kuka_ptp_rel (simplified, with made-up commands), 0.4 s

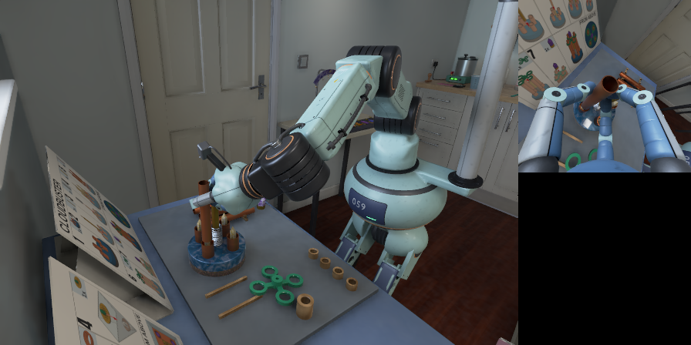R joints -20 51 53 -58 87 -153, 645 13 190, 14 -83 -54, -99 -14 -4, 11, tips 0 -23 146, 8 5 143, -6 6 143. Torso joints 273. Base. Camera 896 515 509, -54 -72 -43, -80 60 1

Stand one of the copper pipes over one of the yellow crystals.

PTP_REL {A1 0.04, A2 0.56, A3 0.44, A4 -0.06, A5 -0.56, A6 0.83}
GRIP(7.3)
